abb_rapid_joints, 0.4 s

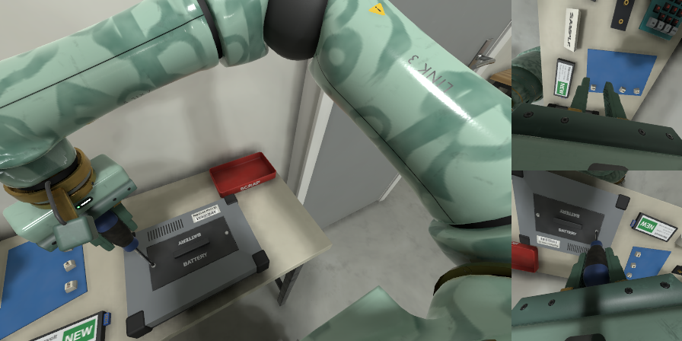R joints 124 -4 -103 92 140 -90 89, 400 91 199, 2 -1 -100, -48 88 -2, 29. L joints 108 72 -93 114 130 -112 -12, 443 359 169, 1 -1 -100, 100 0 1, 24. Torso joints 270. Base. Camera 165 -36 505, 61 -31 -73, -45 -89 0
T_ROB_R: MoveAbsJ [124.5,-4.4,-103.2,91.9,139.7,-90.3,88.9], vmax, fine, tool0;
T_ROB_R: g_MoveTo 29.2;
T_ROB_L: MoveAbsJ [108.0,72.2,-93.5,113.7,130.4,-112.2,-11.8], vmax, fine, tool0;
T_ROB_L: g_MoveTo 24.4;
Set_torso [270.1];
Set_base [0.0,0.0,0.0];

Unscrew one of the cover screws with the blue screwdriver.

T_ROB_R: MoveAbsJ [114.2,-2.5,-93.6,92.9,134.6,-103.0,45.1], vmax, fine, tool0;
T_ROB_R: g_MoveTo 0.5;
